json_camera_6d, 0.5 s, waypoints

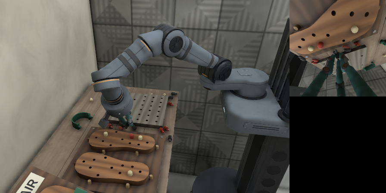R -67 98 952, 16 49 85, -97 25 4, 19. Camera 648, 0 -84 -54
{"arm": {"position": [-0.067, 0.098, 0.952], "rotation": [0.198, 0.832, -0.518, -0.967, 0.253, 0.038], "gripper": 0.019}}

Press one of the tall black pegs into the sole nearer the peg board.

{"arm": {"position": [-0.072, 0.117, 0.950], "rotation": [0.229, 0.826, -0.515, -0.961, 0.275, 0.014], "gripper": 0.017}}
